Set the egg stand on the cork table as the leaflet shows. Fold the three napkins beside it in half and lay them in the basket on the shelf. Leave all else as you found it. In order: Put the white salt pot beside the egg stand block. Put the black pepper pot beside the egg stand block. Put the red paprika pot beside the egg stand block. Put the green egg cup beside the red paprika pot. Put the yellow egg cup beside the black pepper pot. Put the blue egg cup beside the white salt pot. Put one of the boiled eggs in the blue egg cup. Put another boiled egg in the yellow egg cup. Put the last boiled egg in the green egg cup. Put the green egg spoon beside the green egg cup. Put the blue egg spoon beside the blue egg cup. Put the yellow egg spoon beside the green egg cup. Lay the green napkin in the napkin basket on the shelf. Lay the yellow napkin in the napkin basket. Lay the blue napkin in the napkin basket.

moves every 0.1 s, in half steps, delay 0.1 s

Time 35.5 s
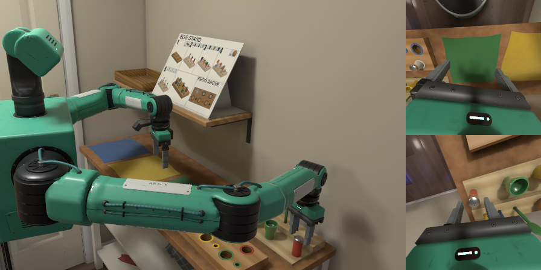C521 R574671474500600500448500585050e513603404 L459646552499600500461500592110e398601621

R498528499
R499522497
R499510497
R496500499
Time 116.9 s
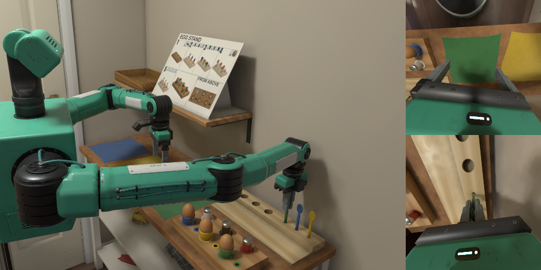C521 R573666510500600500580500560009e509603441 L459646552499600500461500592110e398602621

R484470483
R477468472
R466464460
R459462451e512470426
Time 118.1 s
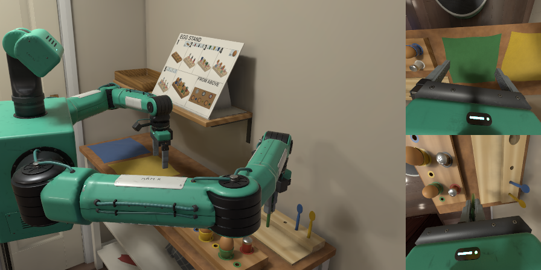C521 R549650477501600501580499560009e512591393 L459646552499600500461500592110e397602621

R440494429
R435496434
R435500440e474498435
R440504450e476500444
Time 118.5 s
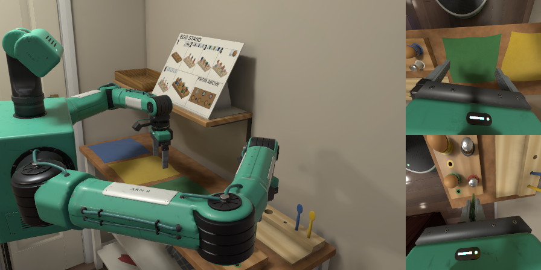C521 R535649462501600501580499560009e507591375 L459646552499600500461500592110e397602621

R451510462e481504461
R463516472
R476524482
R487530490
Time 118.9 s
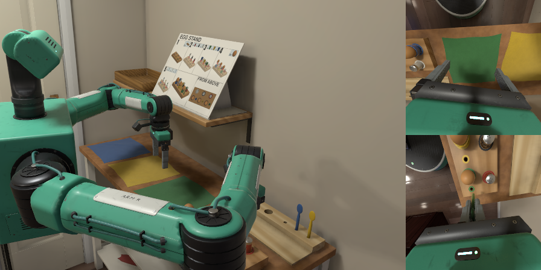C521 R526652454500600501580499560009e502592364 L459646552499600500461500592110e398602621

R493534496
R496532499
R498528499
R498522499
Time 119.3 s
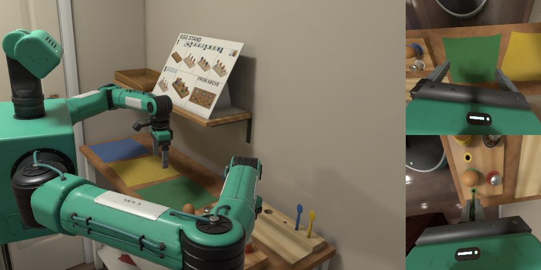C521 R525659454500600500580500560009e501595363 L459646552499600500461500592110e398602621

R498512499
hold
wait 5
R499498502
hold
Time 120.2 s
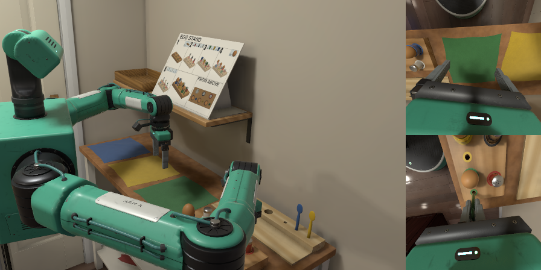C521 R525662454500600500580500560009e501596363 L459646552499600500461500592110e398602621

R497498501
hold
hold
R498504499
R498508499
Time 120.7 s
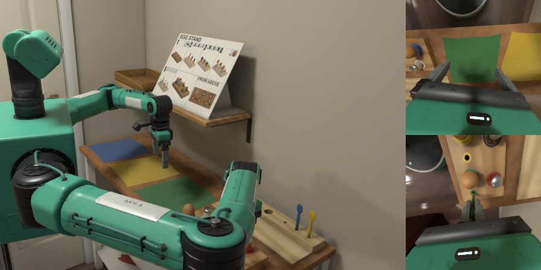C521 R525662454500600500580500560009e502596364 L459646552499600500461500592110e398602621

R498510499
R497510501
R497512501501502498500
R500512500
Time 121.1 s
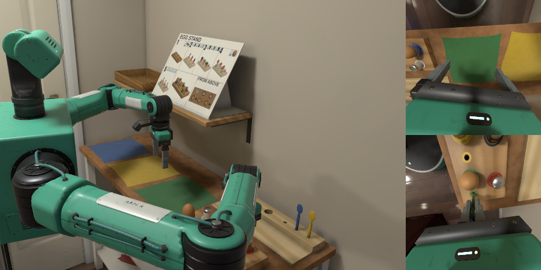C521 R525665454500600501580500560009e502597364 L459646552499600500461500592110e398602621

R499510497
R498510499
R498510499
R498512499
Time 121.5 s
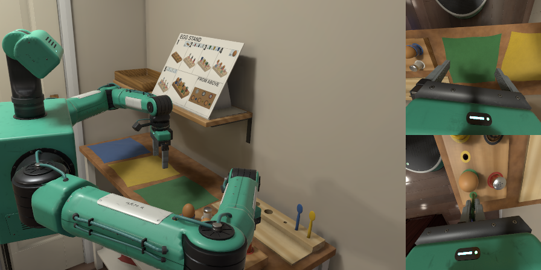C521 R525667454500600501580499560009e502598364 L459646552499600500461500592110e398602621

R498512499
R498510499
R498510499
R498510499
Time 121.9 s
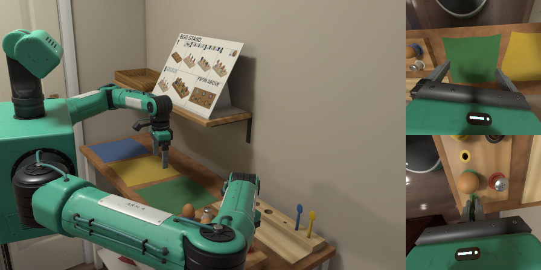C521 R525670454500600501580499560009e502599364 L459646552499600500461500592110e398602621

hold
hold
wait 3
R498498499500500500521
hold
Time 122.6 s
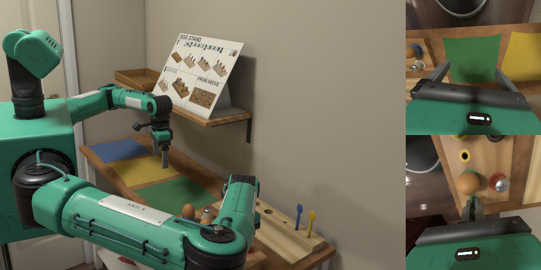C521 R525671454500600501580499560009e502600364 L459646552499600500461500592110e398602621

hold
hold
hold
hold
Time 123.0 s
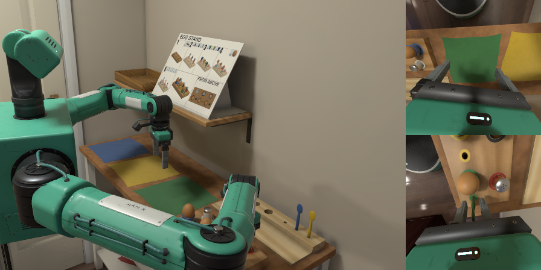C521 R525671454500600501580499560030e502600364 L459646552499600500461500592110e398602621

hold
hold
R498486499
R498472499e501484504
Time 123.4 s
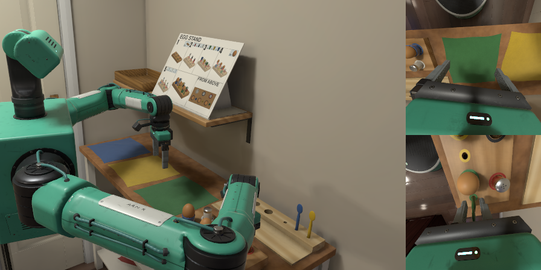C521 R525671454500600501580499560030e502600364 L459646552499600500461500592110e398602621

R497458501
R497450501
R498446499
R498446499
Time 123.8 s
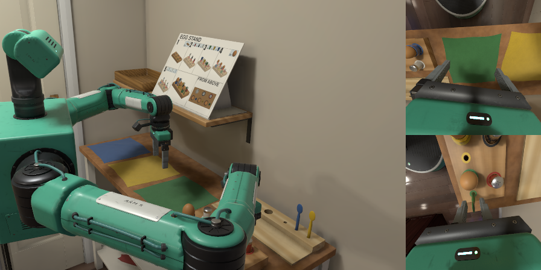C521 R525662454500600501580499560030e502596364 L459646552499600500461500592110e398602621

R499446502
R505448506
R520462517
R536476532
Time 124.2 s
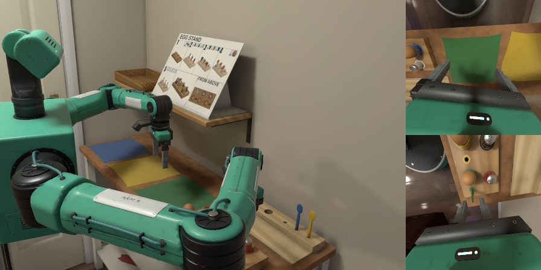C521 R526651455501600501580499560030e501592364 L459646552499600500461500592110e398602621

R553492546e528490563
R564500556
R569500561500498500500
R569500561
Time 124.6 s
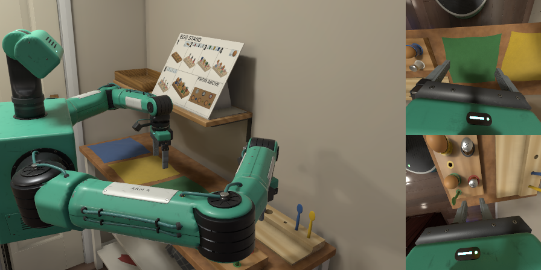C521 R539650466500600500580500560030e507590375 L459646552499600500461500592110e398602621

R571502562
R573502562
R573502562
R571502562
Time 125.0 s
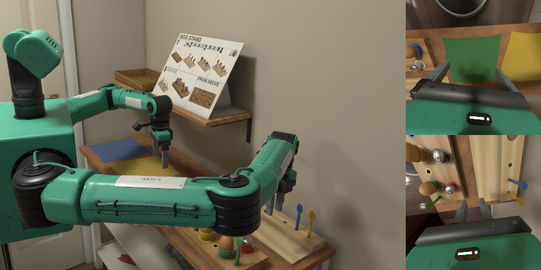C521 R555650480499600500580501560030e512592394 L459646552499600500461500592110e398602621

R568502559
R564500556501500498500
R556502549
R546504540
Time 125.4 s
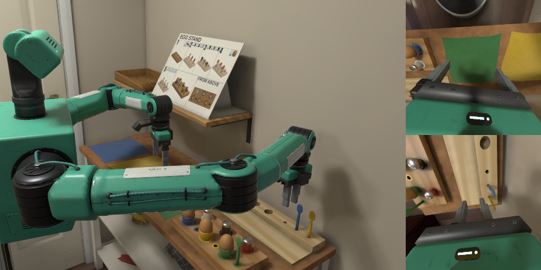C521 R570651493499600500580501560030e514593415 L459646552499600500461500592110e398602621

R537506528
R529508522
R522510515
R516510509
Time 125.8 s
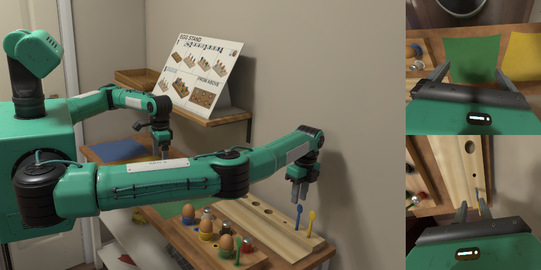C521 R578652500500600500580500560030e512595432 L459646552499600500461500592110e398602621

R506506502500500500500
R499502497
hold
hold
hold
